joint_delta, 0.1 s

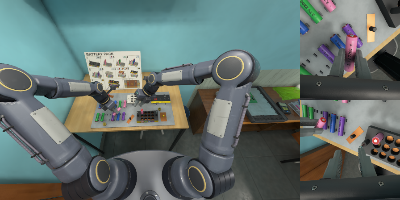R joints -12 43 15 99 0 39 7, 433 61 160, -7 49 -87, 27 -83 -49, 29. L joints 16 33 9 108 -13 42 -40, 428 212 93, -5 -28 -96, -65 -72 25, 17. Torso joints 538. Base. Camera 46 -1 742, 58 -2 -81, -3 -100 0

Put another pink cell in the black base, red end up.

R586484568544603436489500 L589507615496556517300483 B500500500
